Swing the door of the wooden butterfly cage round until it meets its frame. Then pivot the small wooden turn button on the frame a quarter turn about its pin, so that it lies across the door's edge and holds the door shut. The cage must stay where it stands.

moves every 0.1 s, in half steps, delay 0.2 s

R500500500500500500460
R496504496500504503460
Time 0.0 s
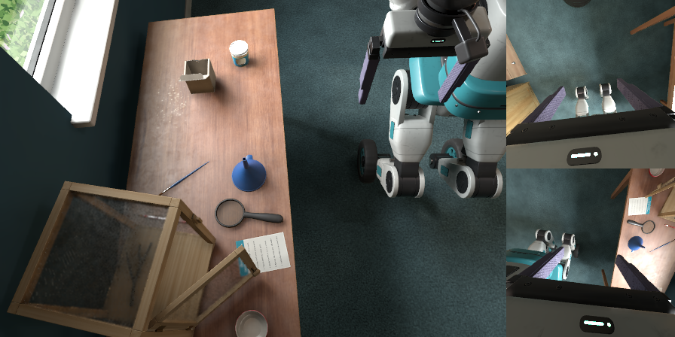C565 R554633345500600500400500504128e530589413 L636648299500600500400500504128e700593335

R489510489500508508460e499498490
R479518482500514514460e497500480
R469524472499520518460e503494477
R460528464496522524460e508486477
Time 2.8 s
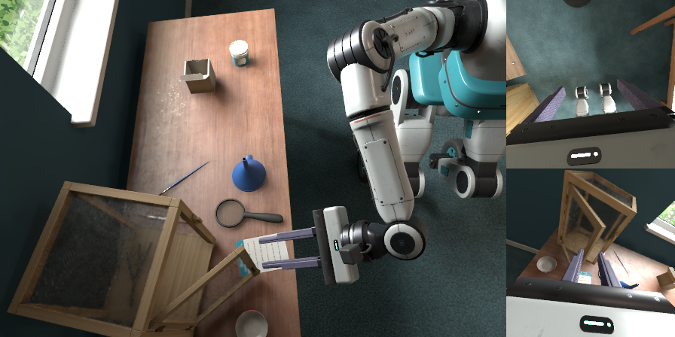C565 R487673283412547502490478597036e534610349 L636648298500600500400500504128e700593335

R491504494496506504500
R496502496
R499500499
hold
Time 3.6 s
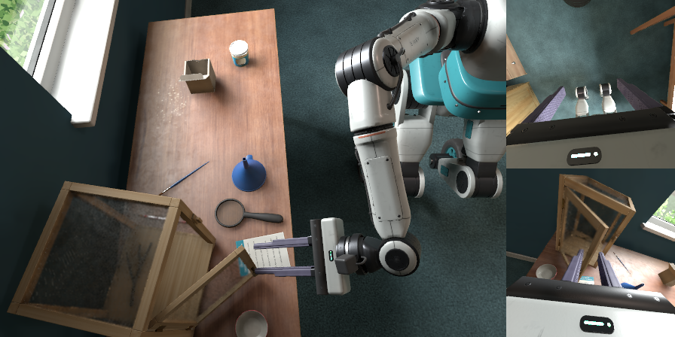C565 R484674281410543505496480598036e535613346 L636648298500600500400500504128e700593334

R462510524496504507500
R461508531494506514500
R461506540492508520500
R456504547490512527500
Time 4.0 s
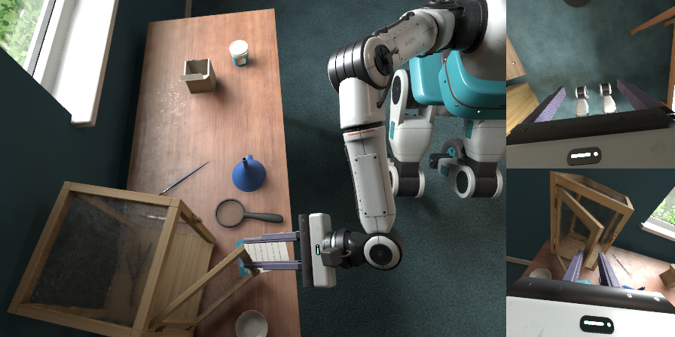C565 R478676286409540506498482598036e533614348 L636648298500600500400500504128e700593334

R447504551487514530500e484526502
R437504550487514530500e483530503
R430502546489512528500e486532500
R428502536490510524500e487534499
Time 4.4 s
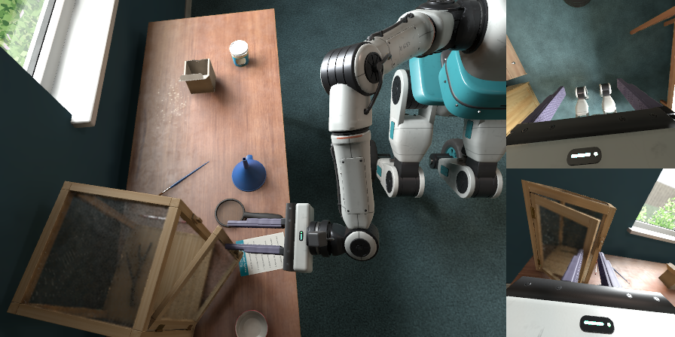C565 R467677296403522512510491599036e530617349 L636648298500600500400500504128e700593334

R439502524493508516500
R453502516496504510500
R469498509
R479500504
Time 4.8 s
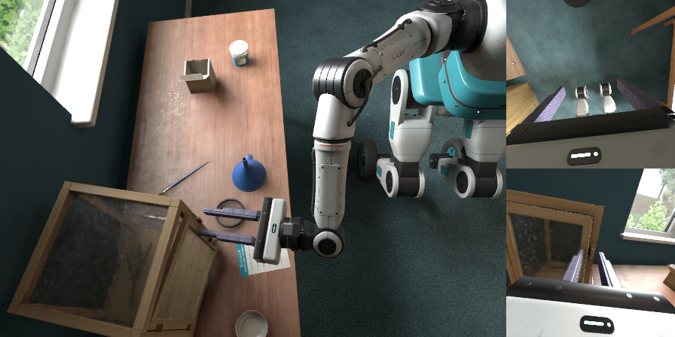C565 R453677303402508518518499598036e527624349 L636648298500600500400500504128e700593335

R490500501
R497500500
R506500497
R511500497500502500500
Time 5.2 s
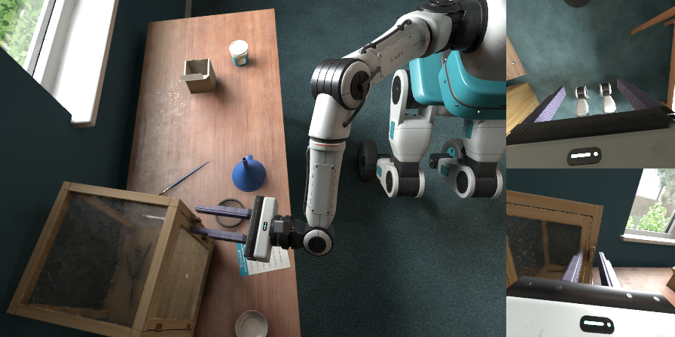C565 R449677304402507517518500598036e526625349 L636648298500600500400500504128e700593335

R511500497
hold
hold
hold
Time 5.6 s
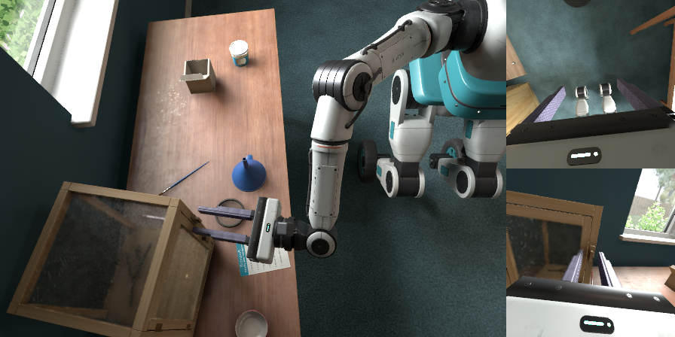C565 R451677303402507518518500598036e527625349 L636648298500600500400500504128e700593335

R501500501500500500464
hold
hold
R500502500
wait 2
R500502500514498497500
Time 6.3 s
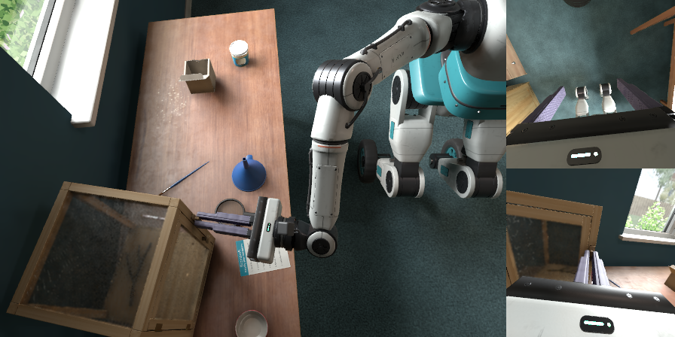C565 R451677303402507518518500598006e527625349 L636648299500600500400500504128e700593335

R500502500538496493500
R500502500566496487500
R500502500588494482500e510492493
R500502500600492481500
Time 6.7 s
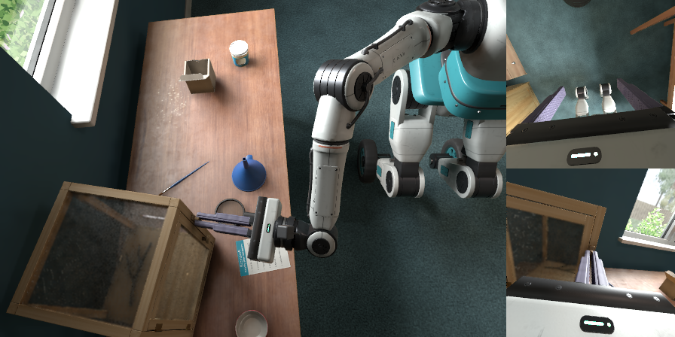C565 R451677303402507518517487598006e528624348 L636648299500600500400500504128e700593335

R500502500605490479500e503492500
R500500500603490478500e500494500
R500500497599490479500e499494504
R500500497585490482500e493498507
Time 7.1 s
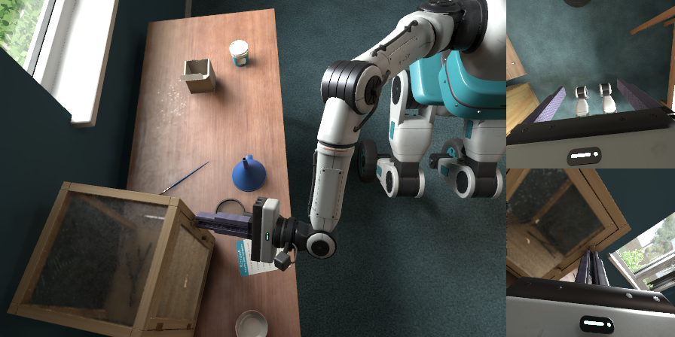C565 R451677304402507520508425566006e530623346 L636648298500600500400500504128e700593335

R501500496566490487500
R501500496544492490500
hold
R500500494504494496500
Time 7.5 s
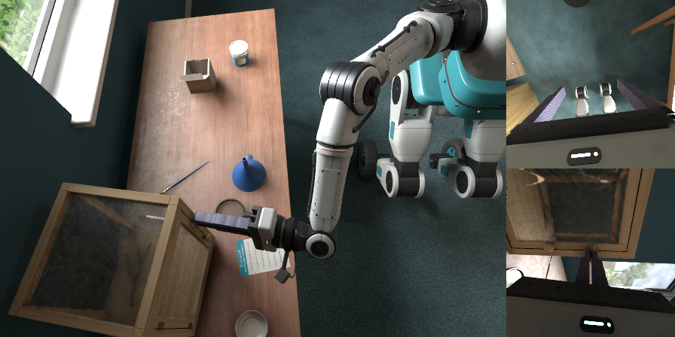C565 R451677304402506520496400509006e530624346 L636648299500600500400500504128e700593334

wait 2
R500500494500494497540
R500500494500494497540
R500500494500494497540
R500500494500494497540
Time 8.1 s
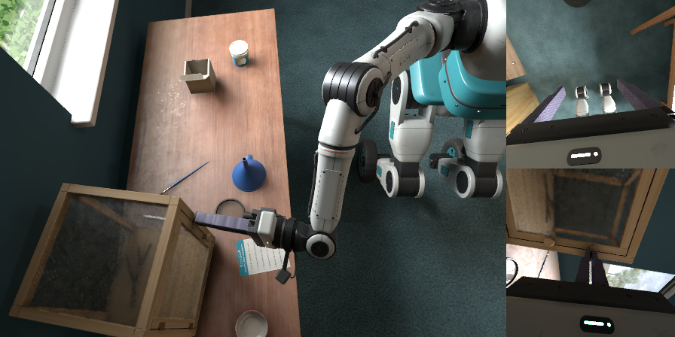C565 R451677304402506521494400501006e531623345 L636648299500600500400500504128e700593334

R499500501501496499540
R499500501500498500539
hold
hold
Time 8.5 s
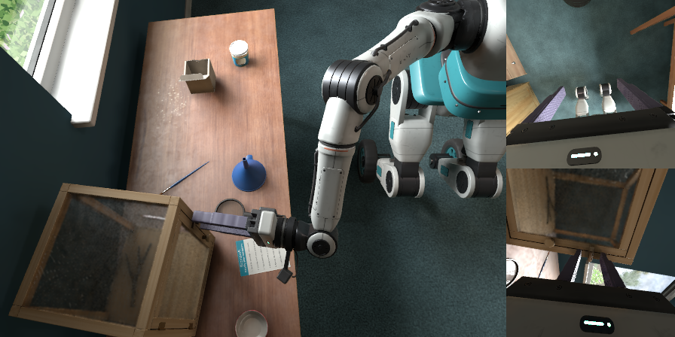C565 R451677303402507518493400500046e531622346 L636648299500600500400500504128e700593334

hold
hold
R510500499
R531500494
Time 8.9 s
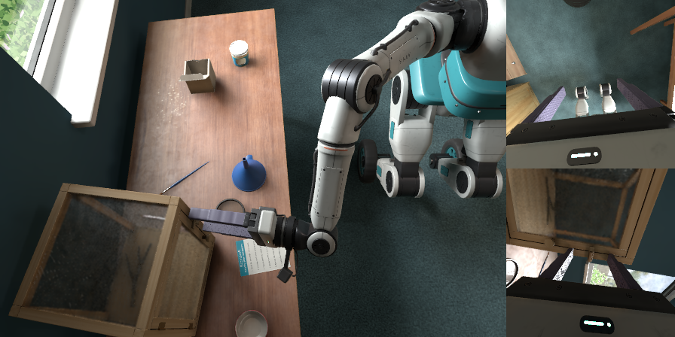C565 R451677303402507518493400500085e531622346 L636648298500600500400500504128e700593334

R552498490e511494491
R566498487e513494490
R562500488e507500493
R548502491e504504496
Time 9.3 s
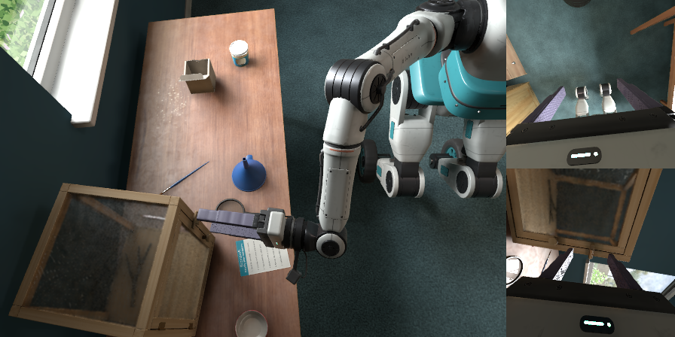C565 R459677302402507518493400501085e533621344 L636648298500600500400500504128e700593334

R528502497e503504497
R513500498
hold
hold
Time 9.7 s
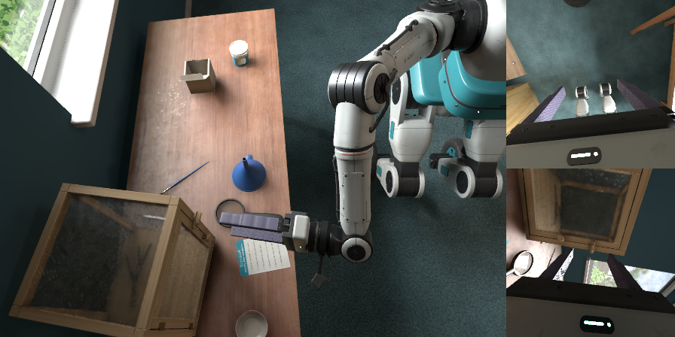C565 R468677300402507518493400500085e533621344 L636648298500600500400500504128e700593335

hold
hold
hold
hold
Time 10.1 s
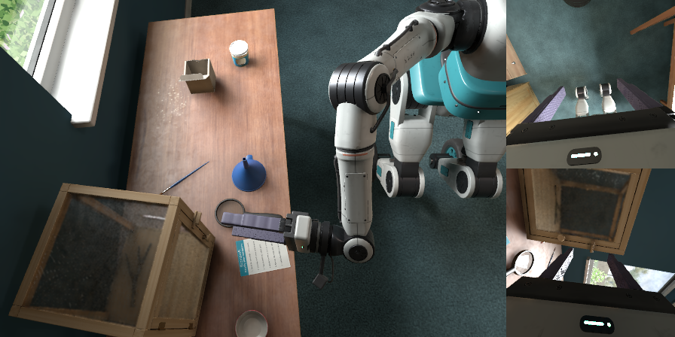C565 R468677300402507518493400501085e533621344 L636648298500600500400500504128e700593335

hold
hold
hold
hold
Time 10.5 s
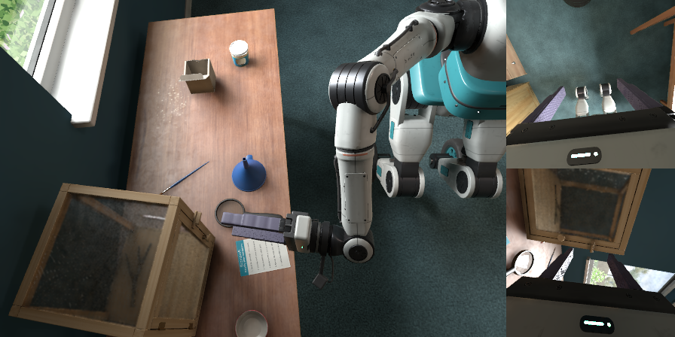C565 R468677300402507518493400501085e533621344 L636648298500600500400500504128e700593335

done
